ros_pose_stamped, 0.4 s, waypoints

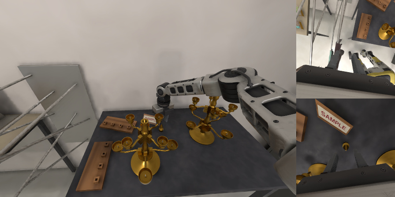R 549 -282 83, -1 0 -100, 10 -99 0, 47. L 336 298 370, 19 -7 -98, -34 -94 0, 38. Base. Head -21 33. Camera 123 -32 556, 78 -30 -54, -36 -93 0
right_pose: {position: {x: 0.5490, y: -0.2817, z: 0.0833}, orientation: {x: 0.999, y: 0.052, z: -0.003, w: 0.000}}
right_gripper: {position: 0.0473}
left_pose: {position: {x: 0.3356, y: 0.2976, z: 0.3696}, orientation: {x: 0.980, y: -0.172, z: 0.102, w: 0.016}}
left_gripper: {position: 0.0381}
base: {forward: 0.0000, left: 0.0000, turn_left: 0.000}
head: {pan: -0.367, tilt: 0.574}

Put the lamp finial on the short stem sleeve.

right_pose: {position: {x: 0.5517, y: -0.2833, z: 0.0158}, orientation: {x: 0.999, y: 0.047, z: -0.001, w: 0.001}}
left_pose: {position: {x: 0.3354, y: 0.2974, z: 0.3697}, orientation: {x: 0.980, y: -0.172, z: 0.102, w: 0.016}}
head: {pan: -0.366, tilt: 0.574}
